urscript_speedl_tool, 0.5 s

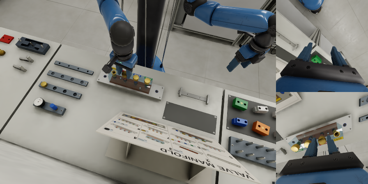R -39 584 377, 0 100 0, -90 0 44, 34. L 461 568 414, 0 100 0, 95 0 30, 64. Base. Camera 1534, 3 90 44, 100 -3 0

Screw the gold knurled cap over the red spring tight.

speedl(in_tool([0.000, 0.002, 0.000, 0.00, 0.00, -0.86]), a=5) # right
rq_move(162) # right
speedl(in_tool([0.000, 0.000, 0.000, 0.00, 0.00, 0.00]), a=5) # left
rq_move(82) # left
set_base([0.000, 0.000, 0.000])
